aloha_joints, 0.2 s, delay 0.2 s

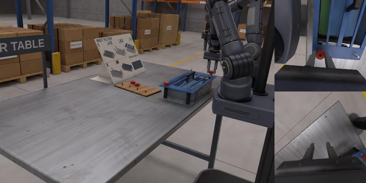R joints 10 10 -15 98 -18 65 -73, 390 -414 192, 0 0 -100, -82 57 0, 39. L joints -50 50 15 99 -26 54 -9, 270 -160 106, 0 0 -100, 100 0 0, 28. Torso joints 540. Base. Camera -144 1409 491, 49 -81 -33, -85 -53 5
[-0.866, 0.871, 0.261, 1.721, -0.460, 0.939, -0.165, 0.25, 0.173, 0.181, -0.259, 1.706, -0.306, 1.130, -1.273, 0.35, 0.540, 0.000, 0.000, 0.000]

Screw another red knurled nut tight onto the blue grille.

[-0.865, 0.878, 0.258, 1.725, -0.464, 0.927, -0.162, 0.00, 0.173, 0.181, -0.259, 1.706, -0.306, 1.130, -1.273, 0.35, 0.540, 0.000, 0.000, 0.000]
